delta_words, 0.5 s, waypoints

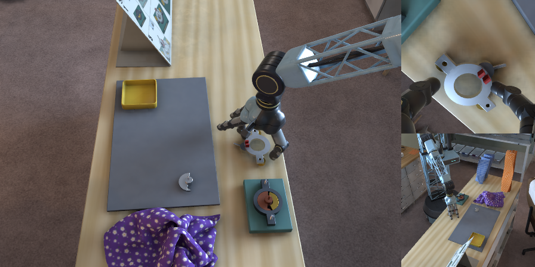R 182 922 667, 0 100 0, -75 0 66, 80, tips 0 -57 176, 30 115 165, 0 46 178, -30 115 165. Camera 952, 1 80 60, 100 -2 0

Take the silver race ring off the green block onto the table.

R up 44 near 1 tipaway 0 open 8t500501499i500511490m500512500r500510492
